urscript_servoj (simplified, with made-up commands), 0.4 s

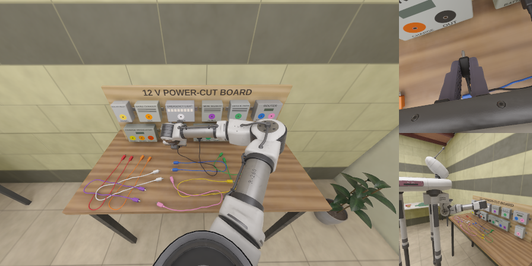R joints 35 101 -103 113 62 -70 87, 784 152 897, 52 -1 -85, -2 -100 0, 13. Torso joints 642. Base. Camera 254 4 1442, 76 4 -65, 6 -100 0
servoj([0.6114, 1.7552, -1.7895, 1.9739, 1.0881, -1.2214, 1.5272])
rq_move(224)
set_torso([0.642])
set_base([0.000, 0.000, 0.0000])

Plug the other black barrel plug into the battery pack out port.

servoj([0.5382, 1.7112, -1.8293, 1.8135, 1.0780, -1.1180, 1.3976])
rq_move(254)
set_torso([0.640])
